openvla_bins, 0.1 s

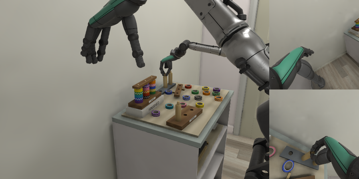R 195 -98 1389, -2 91 40, -76 -27 59, 4, tips 15 39 123, 23 59 125, 6 58 124, -10 40 60, -21 41 55. L -37 -66 486, 5 93 36, 83 17 -53, 96, tips 15 12 123, 21 -106 124, 4 -106 125, -13 -107 122, -28 -104 102. Base. Camera 532, -5 -93 -36

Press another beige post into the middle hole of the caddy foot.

128 126 127 128 128 128 0 128 128 128 128 128 128 128 128 128 128 128 128 128 128 127 128 128 128 128 128 128 255 128 128 128 128 128 128 128 128 128 128 128 128 128 128 128 128 128 128
